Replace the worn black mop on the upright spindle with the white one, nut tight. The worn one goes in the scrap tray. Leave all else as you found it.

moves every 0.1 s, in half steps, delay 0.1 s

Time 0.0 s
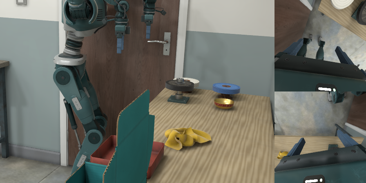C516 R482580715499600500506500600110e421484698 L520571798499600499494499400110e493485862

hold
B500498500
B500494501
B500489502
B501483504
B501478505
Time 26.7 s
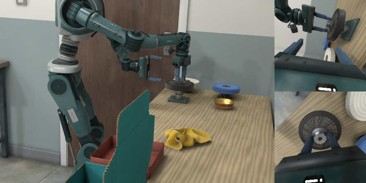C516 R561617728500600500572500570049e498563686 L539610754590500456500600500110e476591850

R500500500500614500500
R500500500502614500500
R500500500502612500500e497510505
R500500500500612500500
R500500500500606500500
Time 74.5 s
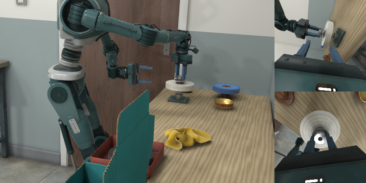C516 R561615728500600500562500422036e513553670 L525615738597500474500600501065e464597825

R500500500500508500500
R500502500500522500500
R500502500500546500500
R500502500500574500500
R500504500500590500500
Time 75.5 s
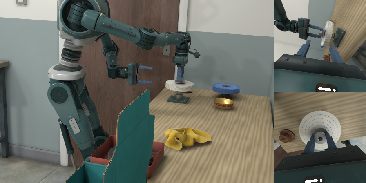C516 R561616728500600500466500406036e512557671 L525615739597500474500600501065e464597825

R500502498500598500500
R500502498500598500500
R500504498500598500500
R500504498502598500500
R500504498502596500500
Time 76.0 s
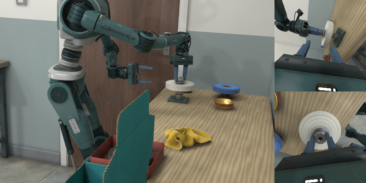C516 R561616728500600500403500475036e511561672 L525615739597500474500600501065e464597825

R500504498500596500500
R500502498500598500500
R500502498500598500500
R500502498500596500500
R500504498500596500500
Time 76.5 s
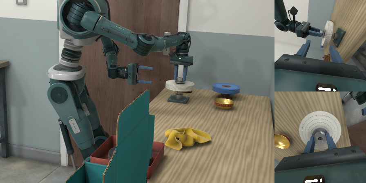C516 R561617728500600500419500559036e509564674 L525615739597500474500600501065e464597825

R500502498500598500500
R500502498500598500500
R500504498500596500500
R500502498500596498500
R500502498500598498500
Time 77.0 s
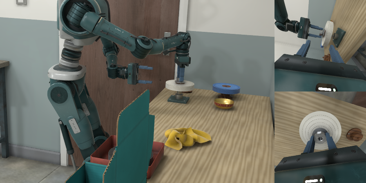C516 R561617728500600500485500599036e507568676 L525615739597500474500600500065e464597825

R500502498500598500500
R500504498500596500500
R500502498500596500500
R500502498500598500500
R500502498500598500500
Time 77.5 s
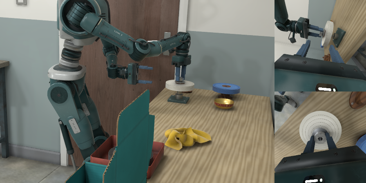C516 R561617728500600500566500575036e505571679 L525615739597500474500600501065e464597825

R500504498500596500500
R500504498500596498500
R500502498500598498500
R500502498500598498500
R500502498500582498500
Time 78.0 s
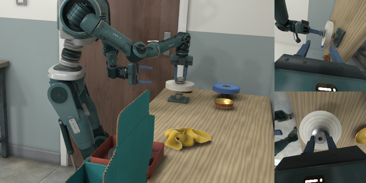C516 R561617728500600500599500487036e503575683 L525615739597500474500600500065e464597825

R500502498500546498500
hold
hold
R500498500500500500500
hold
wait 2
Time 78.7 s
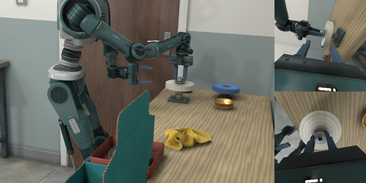C516 R561617728499600500591500459036e501576685 L525615738597500474500600501065e464597825

R500498500500492500513
R500502498500454498500
R500504498500414498500
R500502498500394500500
R500500500500390502500
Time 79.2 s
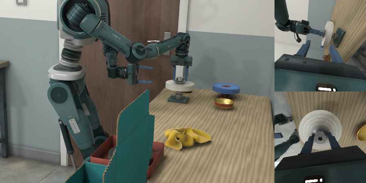C516 R561617728500600500599500489049e502576684 L525615738597500474500600501065e464597825

R500500500500390500500
R500500500500390500500e512484481
R500498500500392500500
R502500500500392500500
R500500502500390500500
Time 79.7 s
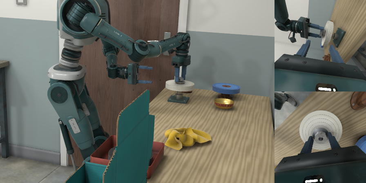C516 R561617728500600500556500583049e505573679 L525615738597500474500600501065e464596825

R500500500498390500500
R500500500498390500500
R500500500500392500500
R500500500500390502500
R500498500500390500500e512480487
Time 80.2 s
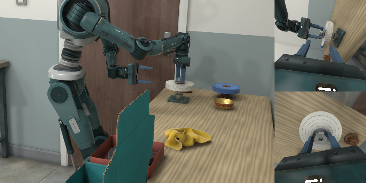C516 R561617728500600500470500595049e507569676 L525615739597500474500600501065e464596825

R500500500500390500500
R500500500498392500500
R500500500498392500500
R500498500500390500500
R502500498500390500500
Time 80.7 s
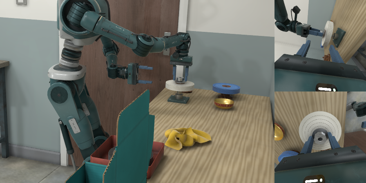C516 R561617728500600500401500517049e509565674 L525615739597500474500600500065e464596825

R500500500500390500500
R500500500500390500500
R500500500500390500500
R500500500500392500500
R500500500500392500500
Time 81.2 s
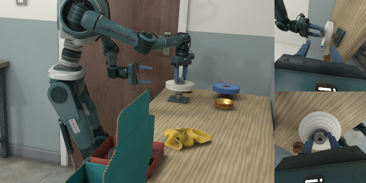C516 R561617728500600500432500427049e510562672 L525615738597500474500600501065e464596825

R500500500498390500500e507480496
R500500500498390500500
R502498500500390500500
R500500500500398500500
R500500500500436500500
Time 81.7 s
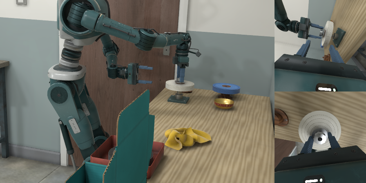C516 R561617728500600500524500403049e511558672 L525615739597500474500600501065e464597825

R500500500500474500500
hold
R500500500
R500500500500504500460
R500500500500516500460
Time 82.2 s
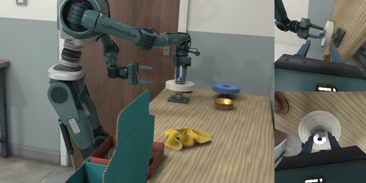C516 R561617728500600500543500410049e512558671 L525615738597500474500600501065e464597825

R500500500500534500460
R500500500500566500460
R502500498500592500500
R502500498500606500500
R502500498500608500500
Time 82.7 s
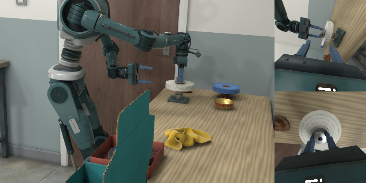C516 R561617728500600500491500400037e511559672 L525615739597500474500600501065e464597825

R502500498502608500500e498506498
R502500498502608498500
R502500498500608498500
R502500498500608500500
R501500496500608500500
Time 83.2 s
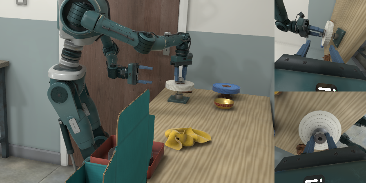C516 R561617728500600500412500452037e510562673 L525615739597500474500600500065e464596825

R501500496500608500500
R501500496500608500500
R501500496500608500500
R499500496500608500500e496510501
R499500496500608498500
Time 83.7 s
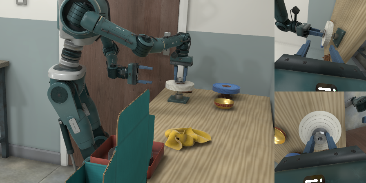C516 R561617728500600500411500546037e508566675 L525615739597500474500600500065e464596825

R499500496500608500500
R499500496500608500500
R499500496500608500500
R499500496500608500500
R499500496500608500500
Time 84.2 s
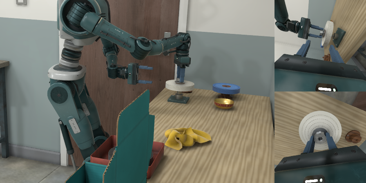C516 R561617728500600500488500599037e507569676 L525615739597500474500600500065e464597825

R500500498500608500500e492512508
R500500498500608500500
R500500498500608500500
R500500498500608500500
R500500498500608500500
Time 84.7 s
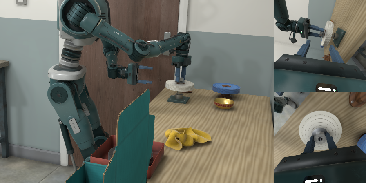C516 R561617728500600500569500573037e505572680 L525615739597500474500600501065e464597825

R500500498500608500500
R500500498500608498500e490512510
R500500498500608498500
R500500498500602500500
R500500498500564498500
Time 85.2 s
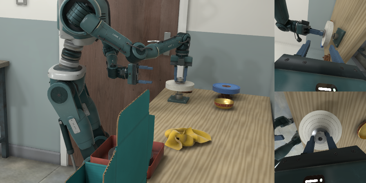C516 R561617728500600500597500474037e502576684 L525615739597500474500600501065e464597825

R500500498500524498500
hold
hold
R500500500500500500500
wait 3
R500500498500454500512
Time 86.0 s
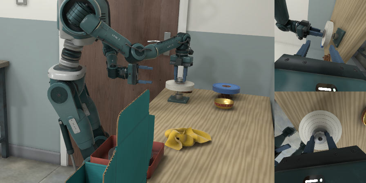C516 R561617728500600500590500455037e501577685 L525615738597500474500600501065e464597825

R500500498500410500500
R500500498500390500500
R500500502500390500500
R500500502500390500500
R500500502500390500500e512484481
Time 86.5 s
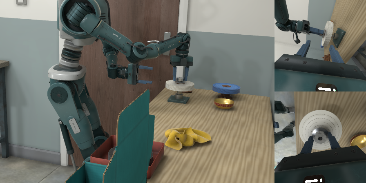C516 R561617728500600500599500515049e503575682 L525615738597500474500600501065e464597825

R500498500500388500500
R500500500500390500500
R500500500500390500500
R500500500500390500500
R502500500500390500500
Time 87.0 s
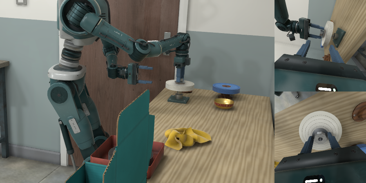C516 R561617728500600500531500595049e505571678 L525615738597500474500600501065e464597825

R500498502500390500500
R500500500498390500500
R500500500498390500500e512480489
R500500500500390500500
R500500500500390500500
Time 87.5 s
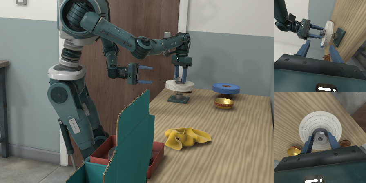C516 R561617728500600500437501578049e508568675 L525615738597500474500600501065e464597825

R500500500500390500500
R500500498498390500500
R502498500498390500500
R500500500500390500500
R500500500500390500500
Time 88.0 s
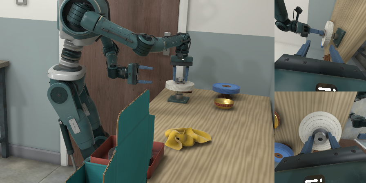C516 R561617728500600500401500489049e509564673 L525615738597500474500600501065e464597825

R500500500500390500500
R500500502498390500500
R500500500498390500500e508480498
R500498500500388500500
R500498500500390500500
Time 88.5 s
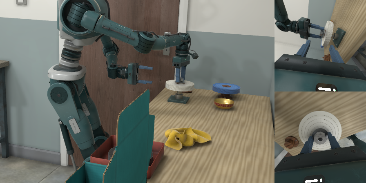C516 R561618728500600500447500415049e511561672 L525615739597500474500600501065e464597825

R500500500500390500500
R500500500500398500500
R500502498500434500500
R500500500500474500500
hold
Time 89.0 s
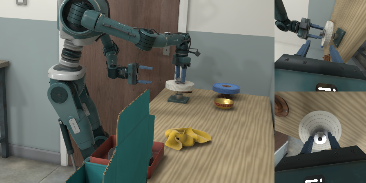C516 R561617728500600500538500407049e511558671 L525615738597500474500600501065e464597825

hold
R500500500500516500460
R500500500500536500460
R500500500500566500460
R502500498500592500463
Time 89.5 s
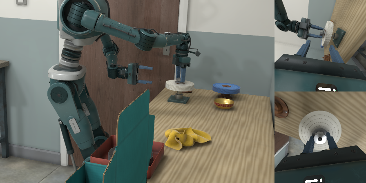C516 R561617728500600500532500405037e511559672 L525615738597500474500600501065e464597825

R502500498500606500500
R502500498500608500500e498506500
R502500500500608500500
R502500500500608500500
R502500498500608500500
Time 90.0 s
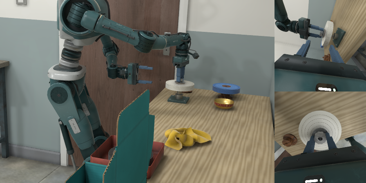C516 R561617728500600500445500417037e511561672 L525615739597500474500600501065e464597826

R502502498500608500500
R502502498500608500500
R502502498500608498500
R502502498500608498500e496508501
R500502498500608500500
